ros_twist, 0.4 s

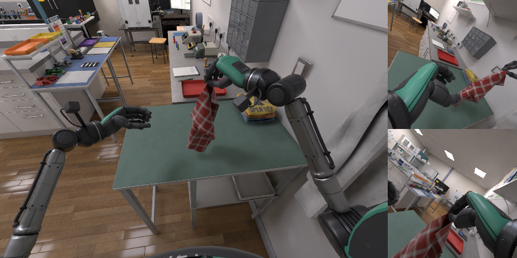R 512 -120 1270, 60 35 -71, 61 37 70, 0, tips 13 46 122, 19 56 126, 4 54 125, -12 48 122, -27 50 109. L 493 91 1159, 2 -95 -30, -100 -2 0, 40, tips 15 -19 124, 21 -74 126, 4 -75 126, -13 -75 122, -28 -77 110. Base. Head -8 45. Camera 81 -11 1508, 70 -10 -71, -14 -99 0

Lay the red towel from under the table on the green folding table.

right_twist: {linear: {x: 0.005, y: 0.011, z: 0.000}, angular: {x: 0.01, y: 0.00, z: 0.40}}
right_gripper: {position: 0.000}
right_thumb: {thumb_x: 0.000, thumb_y: 0.000, thumb_z: 0.000}
right_index: {index_x: 0.000, index_y: 0.000, index_z: 0.000}
right_middle: {middle_x: 0.000, middle_y: 0.000, middle_z: 0.000}
right_ring: {ring_x: 0.000, ring_y: 0.000, ring_z: 0.000}
right_little: {little_x: 0.000, little_y: 0.000, little_z: 0.000}
left_twist: {linear: {x: 0.020, y: -0.041, z: -0.018}, angular: {x: -0.12, y: 0.00, z: -0.25}}
left_gripper: {position: 0.040}
left_thumb: {thumb_x: 0.000, thumb_y: 0.000, thumb_z: 0.000}
left_index: {index_x: 0.000, index_y: 0.000, index_z: 0.000}
left_middle: {middle_x: 0.000, middle_y: 0.000, middle_z: 0.000}
left_ring: {ring_x: 0.000, ring_y: 0.000, ring_z: 0.000}
left_little: {little_x: 0.000, little_y: 0.000, little_z: 0.000}
cmd_vel: {linear: {x: 0.000, y: 0.000}, angular: {z: 0.000}}
head: {pan: 0.00, tilt: 0.00}
